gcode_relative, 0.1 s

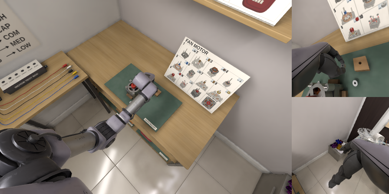R 403 -362 246, 31 13 -94, 38 -92 0, 96, tips 15 -12 123, 26 105 124, 5 106 125, -16 106 122, -40 102 103. L 574 349 63, 0 0 -100, -92 -38 0, 3, tips 14 -33 124, 21 -58 126, 5 -44 67, -12 -41 59, -27 -39 54. Base. Head 43 63. Camera 206 43 833, 33 31 -89, 68 -73 0

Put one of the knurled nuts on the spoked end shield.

T2 G91 G1 X-4.5 Y1.6 Z21.0 A0.0 B0.0 C0.5 S0.0
